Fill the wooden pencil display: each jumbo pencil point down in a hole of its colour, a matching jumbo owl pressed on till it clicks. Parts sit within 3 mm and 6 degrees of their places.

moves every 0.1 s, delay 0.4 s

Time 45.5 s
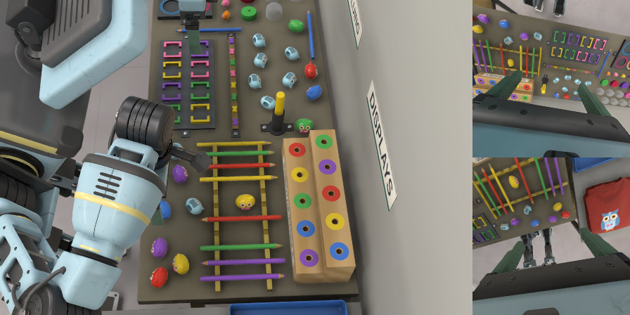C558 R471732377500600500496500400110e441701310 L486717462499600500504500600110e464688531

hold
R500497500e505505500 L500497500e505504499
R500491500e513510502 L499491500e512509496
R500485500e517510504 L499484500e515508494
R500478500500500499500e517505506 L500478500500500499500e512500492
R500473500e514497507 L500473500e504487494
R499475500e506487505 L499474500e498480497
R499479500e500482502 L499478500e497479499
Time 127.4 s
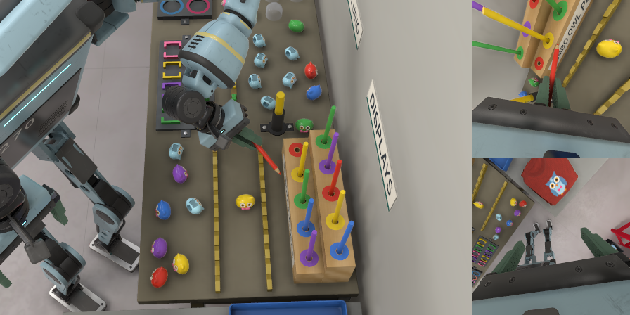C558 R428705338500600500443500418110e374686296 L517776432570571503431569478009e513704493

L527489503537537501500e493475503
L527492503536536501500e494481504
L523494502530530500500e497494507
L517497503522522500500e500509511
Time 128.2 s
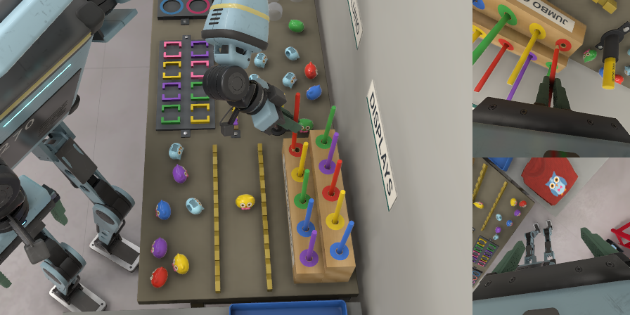C558 R428705338500600500443500418110e374686296 L540762434571571503486510598009e508683498

hold
hold
L500509500e502509499
L500520500e505520501
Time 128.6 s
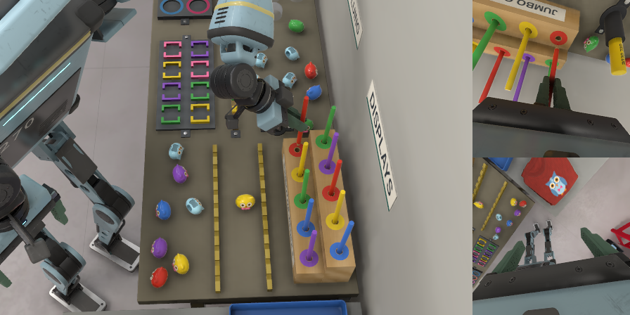C558 R428705338500600500443500418110e373686296 L542762435570571503497499600009e509686501

Re500500500 L500526500e505529502
L501526500e504529501
L500528501e503529501
L500522500
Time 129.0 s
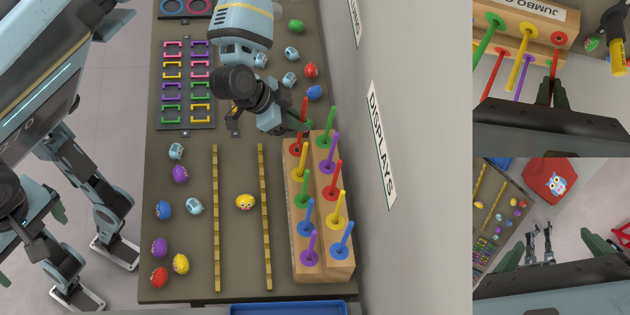C558 R428705338500600500443500418110e374686296 L542763435571571503497500600009e509687500

L499513500
L500504500500500500512
L500501500
hold
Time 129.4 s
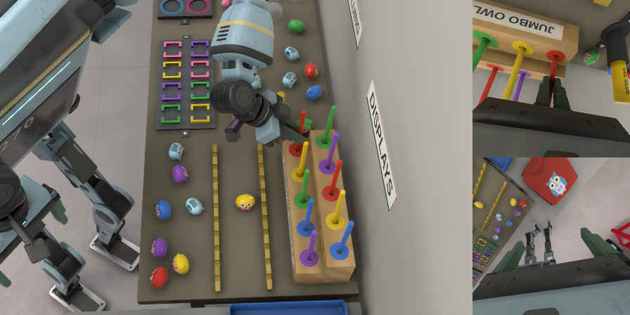C558 R428705338500600500443500418110e374686296 L542775435571571503496499600009e511700501

hold
L497500500
L485500499500501502500
L471501497500501504533
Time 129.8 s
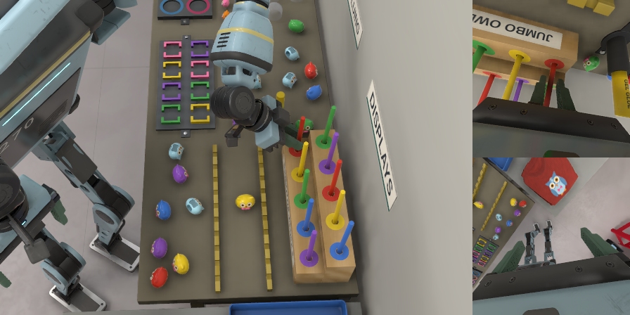C558 R428705338500600500443500418110e374686296 L542778435571571503496499600021e511702500

L459502489501501508500
L452504479501501511500
L453505471501501513500e506498466
L456505466501501513500e505498460
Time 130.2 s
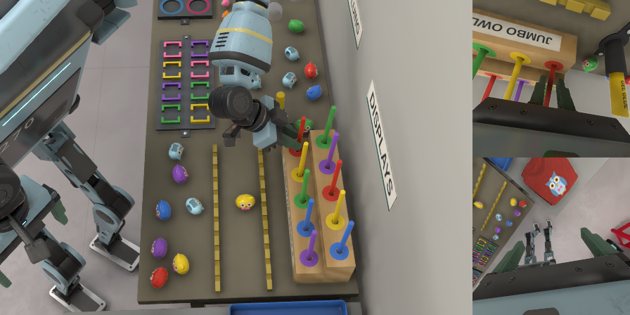C558 R428705338500600500443500418110e374686296 L539778435570572502497499600021e511702500

L457504463501501513500e503502459
L456504463501502513500e500504459
L456505464500502514500e497505459
L457505463500501514500
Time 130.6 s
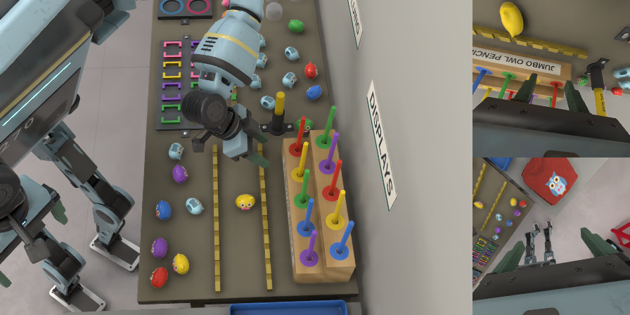C558 R428705338500600500443500418110e374686296 L520780426558581502499498600054e513702490

L457505463500502513500
L457503464500502513500
L456504464500502513500
L456504463500502513500
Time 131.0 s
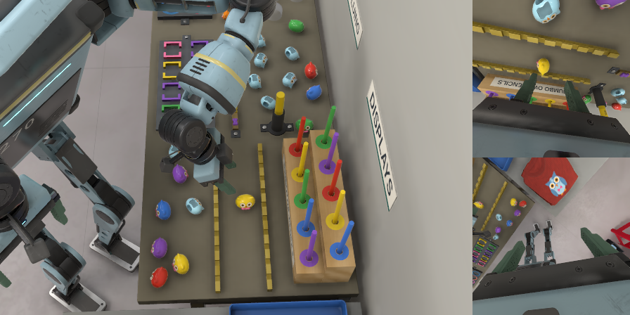C558 R428705338500600500443500418110e374686296 L501782410541591502502497600054e513703471

L457505463500502513500
L459506466499502513500
L471514476499501511500
L484520487499501508500
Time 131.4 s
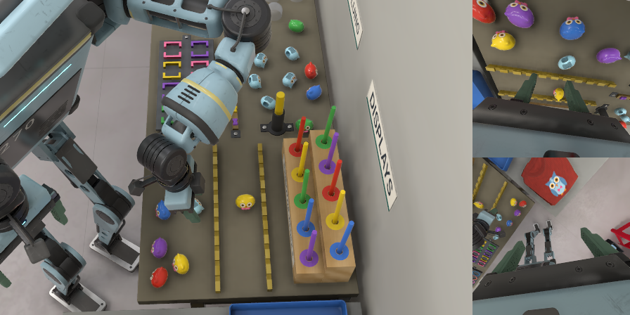C558 R428705338500600500443500418110e374687296 L484783396524597502504497600054e510708454

L494515495
hold
L500500500500500501500
hold
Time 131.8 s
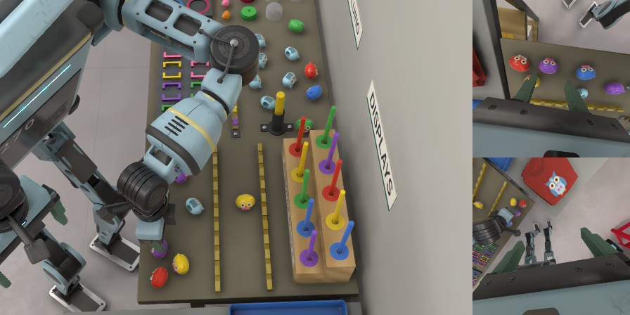C558 R428705338500600500443500418110e374687296 L464787379504600501507498600054e504716442

L501500500500500500500
Le500496499
L500500500
L500505500
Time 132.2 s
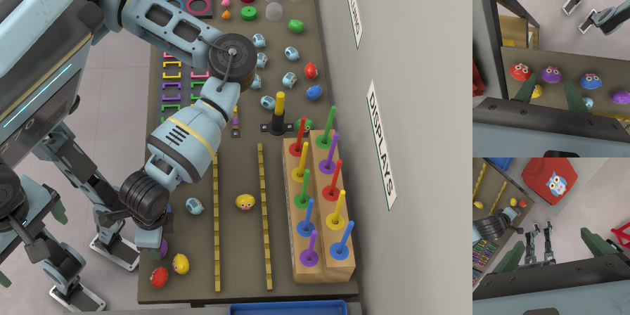C558 R428705338500600500443500418110e374687296 L463791378500600501508499600054e503719441

L500515501500499500500
L500520500500498500500
L500520500
L500515500
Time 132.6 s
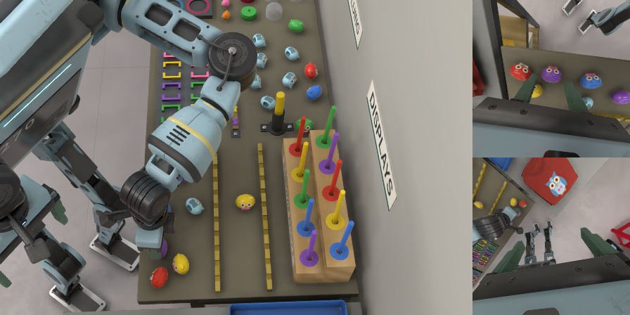C558 R428705338500600500443500418110e374687296 L463791378500600501508499600054e503718441

L500508500
hold
hold
L501500500500500500486
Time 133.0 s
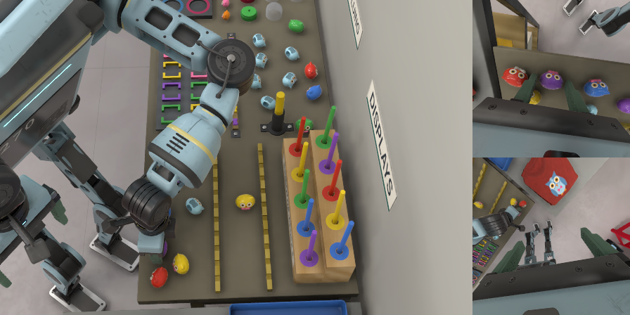C558 R428705338500600500443500418110e374687296 L463799378500600501506499600054e502722440

hold
L500500500
hold
L500497500
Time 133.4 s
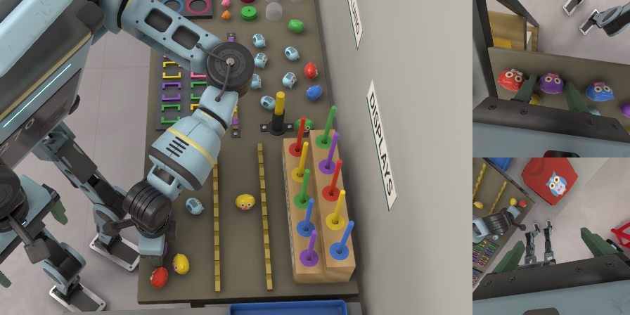C558 R428705338500600500443500418110e374687296 L463801378500600501506499600054e502723440

L500486500500500500496
L501473501
L507461504
L515455506500499500500
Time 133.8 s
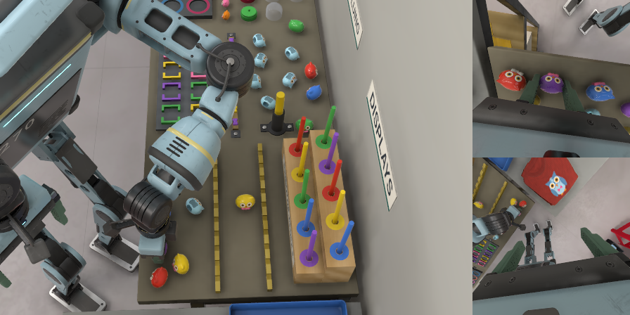C558 R428705338500600500443500418110e374687296 L463801378500600501506499600043e502723440

L526459511
L536467516500499500500
L541471517
L542473517501499500500
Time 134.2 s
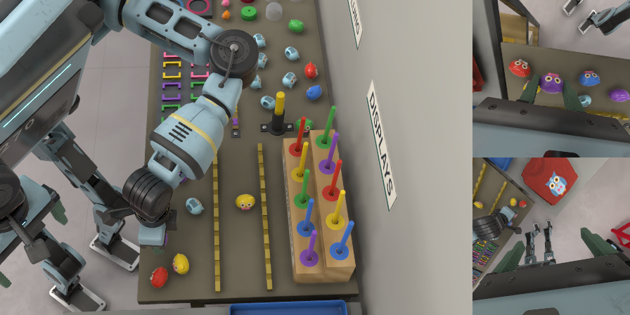C558 R428705338500600500443500418110e374687296 L465787379500600501506499600043e504717442

L542473518501498500500e508482530
L542473518
L542472517500499500500
L542473517500499500500
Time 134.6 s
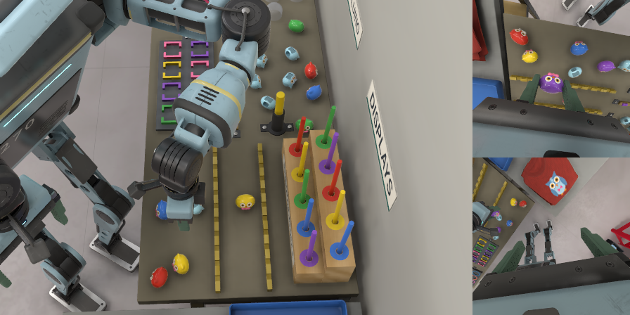C558 R428705338500600500443500418110e374687296 L481772386499600500505500600043e510708455

L542473518
L542473518500499499500
L542473518
L542473518501498500500
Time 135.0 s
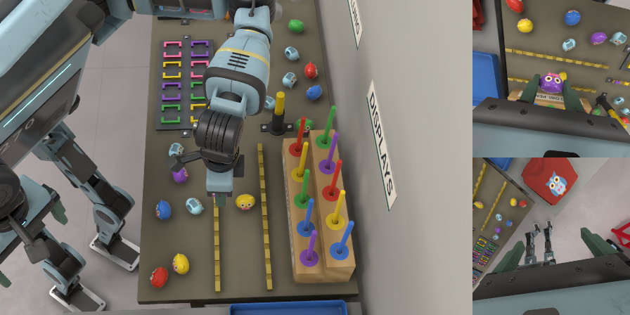C558 R428705338500600500443500418110e374687296 L500760394499600500502500600043e513701468

L542472517
L542473517500499500500e498487509
L542473518500499499500
L542474518500499499500
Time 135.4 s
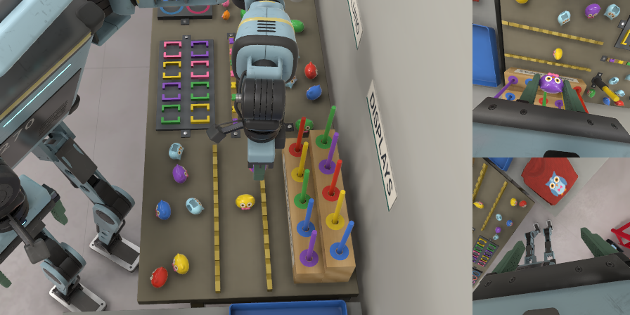C558 R428705338500600500443500418110e374687296 L518748402499600500501500600043e513697478

L544478518500499500500
L545483518500499500500
L538490515500499499500
L528496512
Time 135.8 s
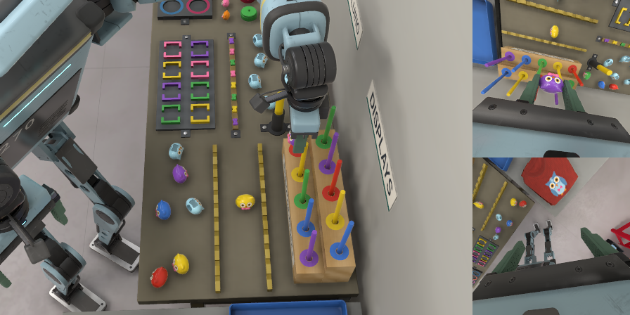C558 R428705338500600500443500418110e374687296 L537736410499600501499499600043e513692481

L515499506501499499500
hold
L500500500
hold
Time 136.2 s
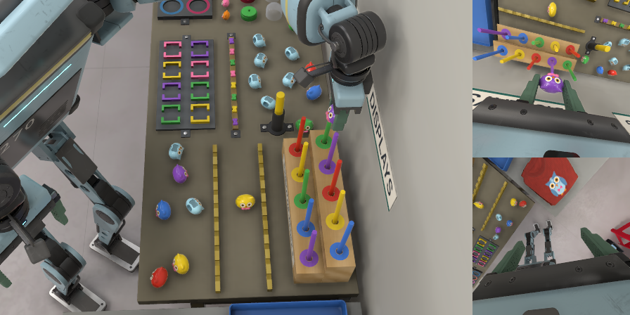C558 R428705338500600500443500418110e374687296 L555730417499600500498500600043e512690479

hold
hold
L499513499
L497525499500500500490
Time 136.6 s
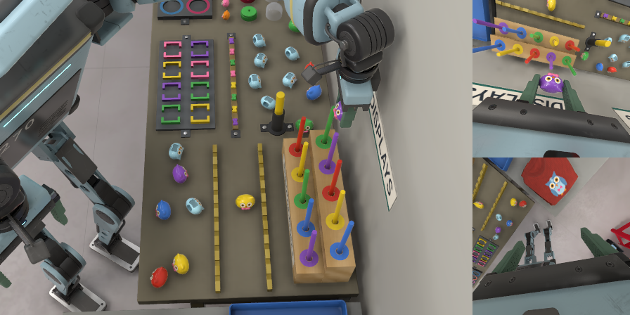C558 R428705338500600500443500418110e374687296 L557729418499600501497499600043e512689478

L498533500
L499532500
L500525500
L500515500
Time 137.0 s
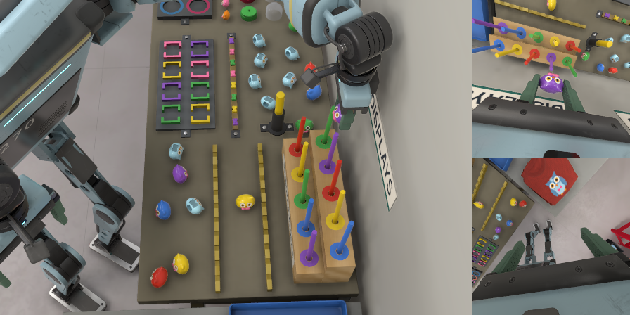C558 R428705338500600500443500418110e374687296 L557733418499600501497499600043e512690479

hold
L500502500
hold
hold
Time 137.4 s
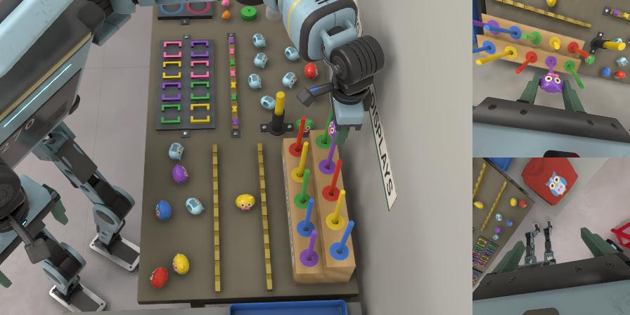C558 R428705338500600500443500418110e374687296 L556745418499600501497499600043e513697481

L499505500
L499510500
L500511500
L501511500
L501511501
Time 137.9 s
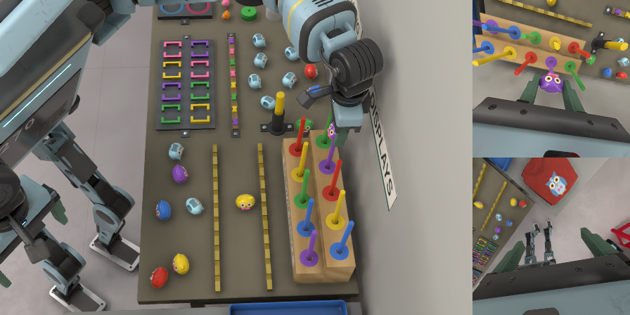C558 R428705338500600500443500418110e374687296 L556746418499600501497499600043e513697481

hold
L501511501
hold
hold
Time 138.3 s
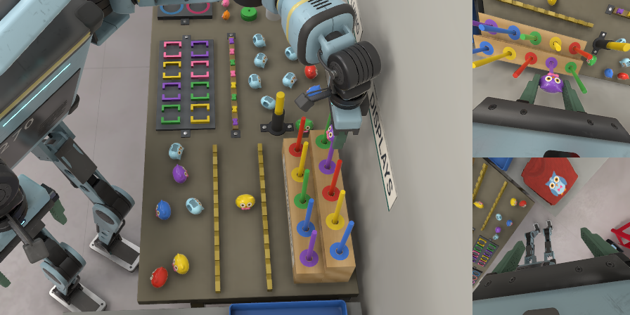C558 R428705338500600500443500418110e374687296 L556748418500600501497499600043e513698481

L501514501
L501516501
L500517501
hold
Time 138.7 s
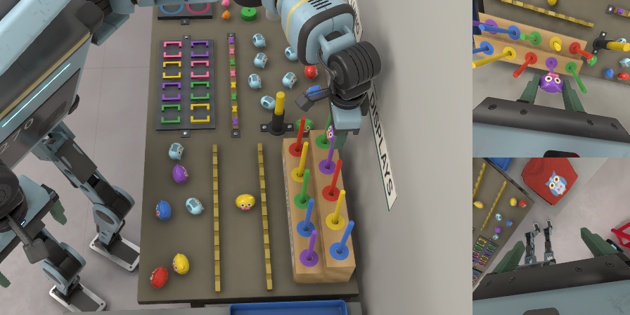C558 R428705338500600500443500418110e374687296 L556748418500600501497499600043e514698481

L501516501
hold
L501514501
L501507502500500501500e500498502
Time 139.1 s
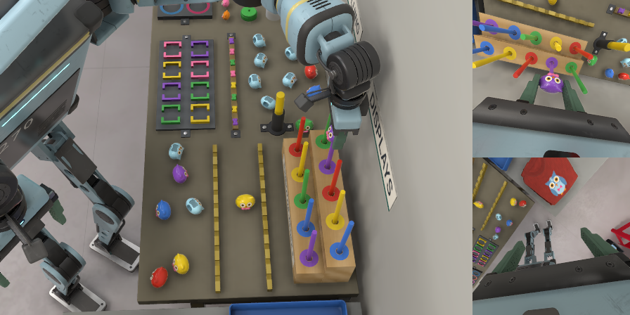C558 R428705338500600500443500418110e374687296 L556748418500600500497500600043e514699481

L501499501
L500498501500500502500
L499499500500500502512
hold
L499500500500500501500
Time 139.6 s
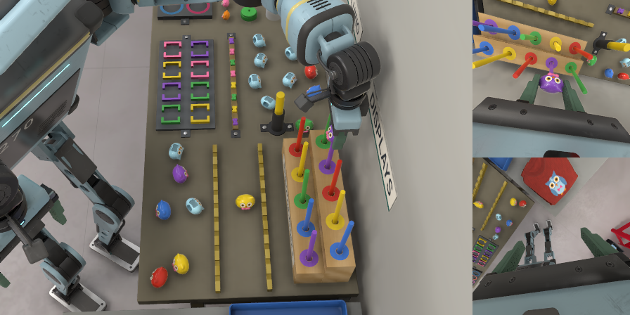C558 R428705338500600500443500418110e374687296 L556748418500600501497499600043e513698482

hold
L498500500
L487498499500499500500
L475496499500495500500
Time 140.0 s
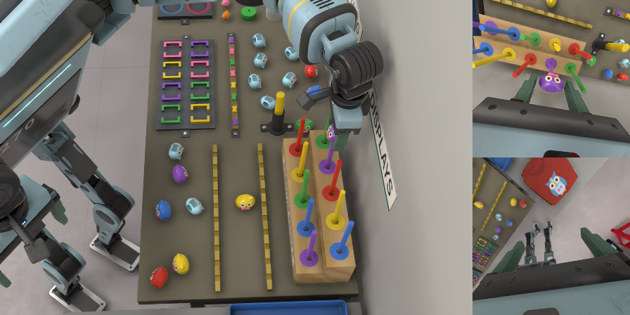C558 R428705338500600500443500418110e374686296 L556748418498600501497499600055e513697481

L470496501499479499500
L471497502498463498500
L473499506497456499500
L474501511496454500500
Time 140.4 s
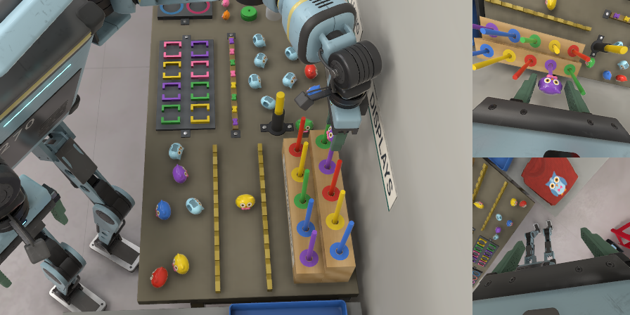C558 R428705338500600500443500418110e374686296 L555748418497600501497499600055e513697482

L479504518496452500500e494499531
L488508525496450501500
L496511529495448502500
L504513530494448502500
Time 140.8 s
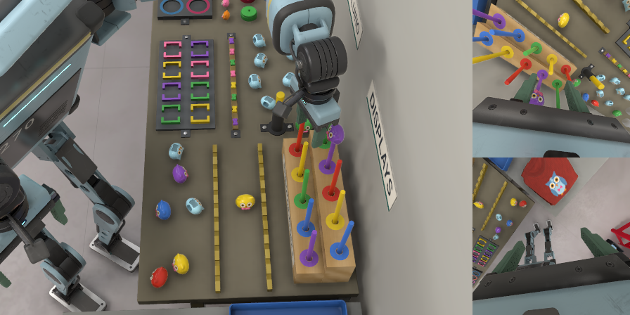C558 R428705338500600500443500418110e374686296 L541746419500600498451502587055e513697492

L509513530494449502500
L511513529493449503500e488507529
L512513529493449504500e487506528
L512512529492449504500e486505526
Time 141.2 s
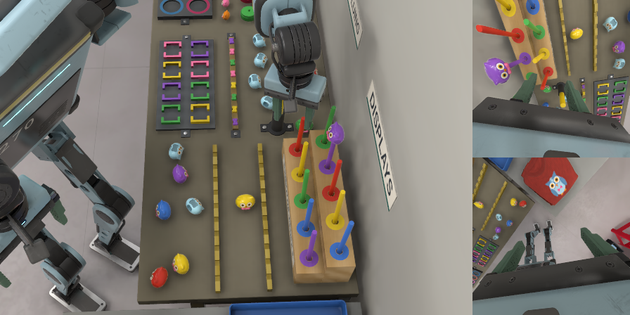C558 R428705338500600500443500418110e374686296 L535749429504600493405506530055e509698507

L512512529492449504500
L512513529491449505500
L511514529491450506500
L512512529490450506500
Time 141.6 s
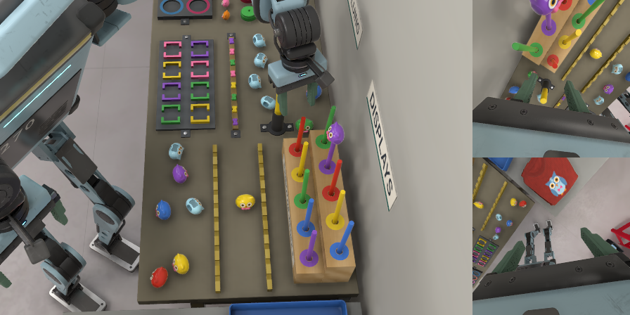C558 R428705338500600500443500418110e374687296 L538754441508599488408503462055e504702520

L512513529489450507500
L512512529489450508500
L512512528489451508500
L512513528488451509500
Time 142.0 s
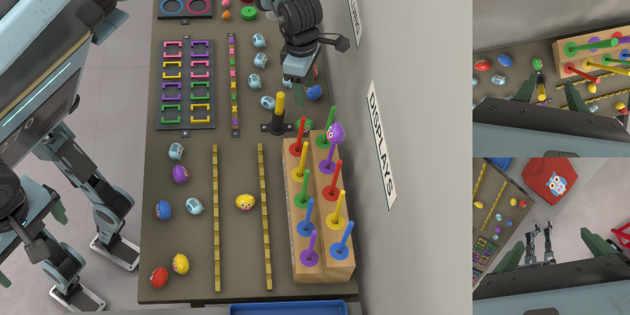C558 R428705338500600500443500418110e374686296 L543760454512598484461489408055e497705530

L511515527487451510500
L510518526487451510500
L510521523487452510500
L509525519486452511500
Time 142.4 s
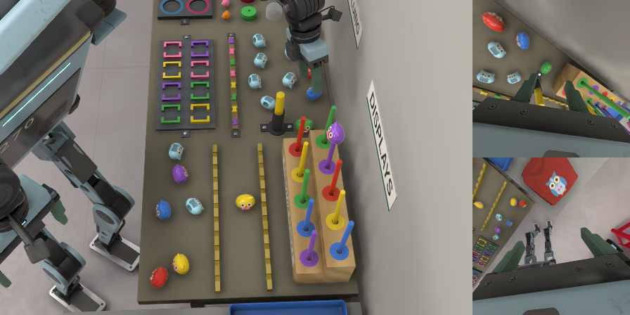C558 R428705338500600500443500418110e374686296 L549766468517596478545473415055e490707539

L507528515485452512500
L505531511484453512500
L503528507486458511500
L501523503489467509500
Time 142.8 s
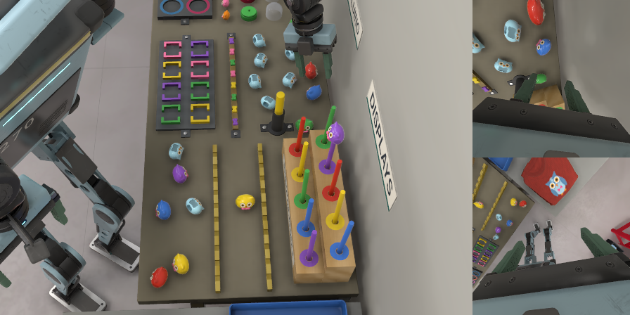C558 R428705338500600500443500418110e374686296 L553773479520594474590471467055e485708543

L501515500492478506500
L500506499
L500501500499498501500
L500500500
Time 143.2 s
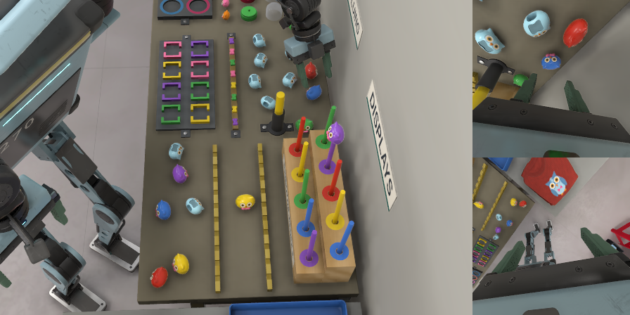C558 R428705338500600500443500418110e374686296 L556787485525592469588492547055e484709544

hold
L500505500
L500514500501499500500
L500520501
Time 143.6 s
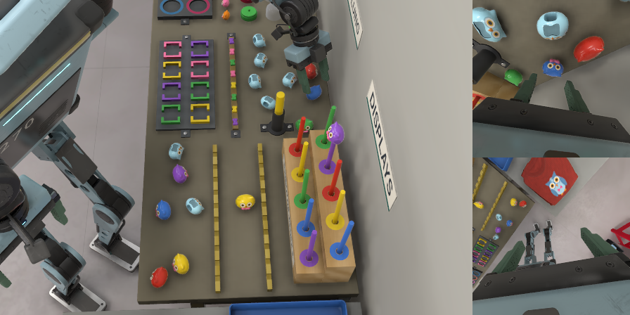C558 R428705338500600500443500418110e374686296 L556790485526591468577500564055e484710544

L500520501
L499515500
L500508500
L500503500500500500485
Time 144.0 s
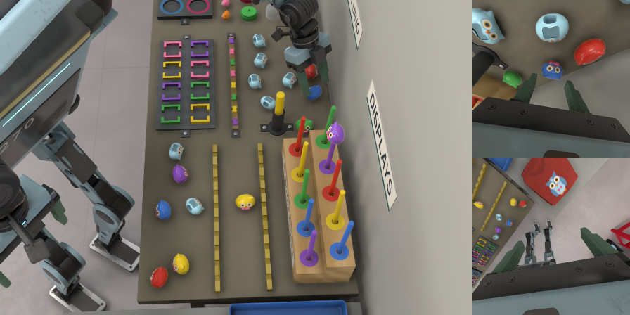C558 R428705338500600500443500418110e374686296 L556793485526591468577500564055e485710543

hold
hold
hold
L500492500
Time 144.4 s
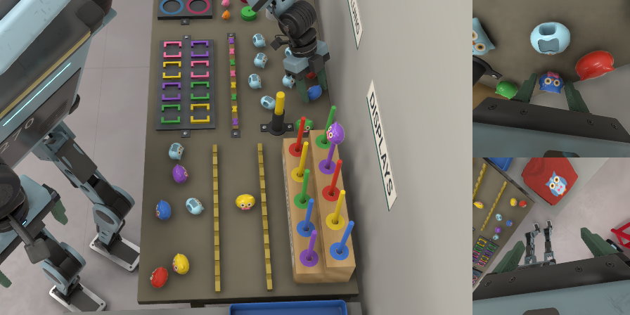C558 R428705338500600500443500418110e374686296 L556800485526591469577500564055e487712541

L500479500500501499500
L500465500504512495500
L499454498511529489500
L498449495515539486500
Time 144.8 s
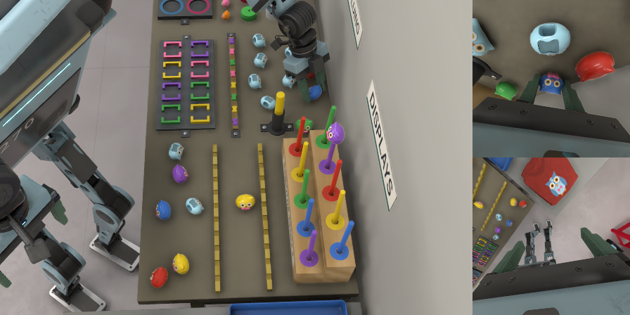C558 R428705338500600500443500418110e374686296 L556800485526591469577500564043e487712541

L498449491516542485500
L497451485517543485500
L495453479518543485500
L494457472518543486500
